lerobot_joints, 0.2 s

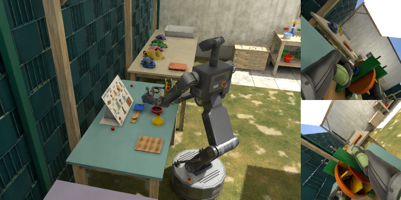R joints 33 -2 -84 70 123 96 14, 514 46 126, 95 30 4, 30 -95 -2, 29, tips 55 104 74, 27 143 97, 4 153 102, -17 145 98, -40 123 85. L joints 31 16 -18 44 -56 72 158, 529 93 111, -30 -95 4, -95 30 -7, 0, tips 21 -44 80, 18 -48 125, 6 -44 75, -10 -40 67, -22 -38 60. Torso joints 464. Base. Camera -1195 1392 1282, 71 -48 -52, -55 -84 2
{"right_j1.pos": 33.4, "right_j2.pos": -2.4, "right_j3.pos": -84.5, "right_j4.pos": 70.4, "right_j5.pos": 123.4, "right_j6.pos": 95.7, "right_j7.pos": 13.6, "right_grip.pos": 31, "right_thumb_x.pos": 55.1, "right_thumb_y.pos": 103.9, "right_thumb_z.pos": 74.2, "right_index_x.pos": 26.6, "right_index_y.pos": 143.3, "right_index_z.pos": 97.2, "right_middle_x.pos": 4.5, "right_middle_y.pos": 153.2, "right_middle_z.pos": 101.7, "right_ring_x.pos": -17.4, "right_ring_y.pos": 144.6, "right_ring_z.pos": 97.8, "right_little_x.pos": -39.6, "right_little_y.pos": 123.1, "right_little_z.pos": 85.2, "left_j1.pos": 31.0, "left_j2.pos": 16.3, "left_j3.pos": -18.2, "left_j4.pos": 44.3, "left_j5.pos": -55.8, "left_j6.pos": 72.5, "left_j7.pos": 158.4, "left_grip.pos": 0, "left_thumb_x.pos": 21.1, "left_thumb_y.pos": -44.3, "left_thumb_z.pos": 80.2, "left_index_x.pos": 17.7, "left_index_y.pos": -48.1, "left_index_z.pos": 124.7, "left_middle_x.pos": 6.4, "left_middle_y.pos": -43.7, "left_middle_z.pos": 74.5, "left_ring_x.pos": -10.2, "left_ring_y.pos": -40.3, "left_ring_z.pos": 66.6, "left_little_x.pos": -22.2, "left_little_y.pos": -38.4, "left_little_z.pos": 59.8, "t1.pos": 464.4, "forward.pos": 0.0, "left.pos": 0.0, "turn_left.pos": 0.0}

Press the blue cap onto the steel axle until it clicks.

{"right_j1.pos": 33.6, "right_j2.pos": -2.9, "right_j3.pos": -84.2, "right_j4.pos": 69.8, "right_j5.pos": 123.6, "right_j6.pos": 95.2, "right_j7.pos": 13.8, "right_grip.pos": 31, "right_thumb_x.pos": 54.6, "right_thumb_y.pos": 104.0, "right_thumb_z.pos": 74.2, "right_index_x.pos": 26.6, "right_index_y.pos": 143.5, "right_index_z.pos": 97.0, "right_middle_x.pos": 4.5, "right_middle_y.pos": 153.2, "right_middle_z.pos": 101.7, "right_ring_x.pos": -17.2, "right_ring_y.pos": 144.1, "right_ring_z.pos": 97.7, "right_little_x.pos": -39.6, "right_little_y.pos": 123.1, "right_little_z.pos": 85.2, "left_j1.pos": 30.9, "left_j2.pos": 16.2, "left_j3.pos": -18.2, "left_j4.pos": 44.3, "left_j5.pos": -55.7, "left_j6.pos": 72.5, "left_j7.pos": 158.3, "left_grip.pos": 0, "left_thumb_x.pos": 21.2, "left_thumb_y.pos": -44.1, "left_thumb_z.pos": 80.5, "left_index_x.pos": 17.4, "left_index_y.pos": -48.5, "left_index_z.pos": 125.1, "left_middle_x.pos": 6.2, "left_middle_y.pos": -43.5, "left_middle_z.pos": 75.2, "left_ring_x.pos": -10.3, "left_ring_y.pos": -40.3, "left_ring_z.pos": 66.7, "left_little_x.pos": -22.5, "left_little_y.pos": -38.3, "left_little_z.pos": 60.5, "t1.pos": 464.4, "forward.pos": 0.1, "left.pos": 0.0, "turn_left.pos": 0.0}
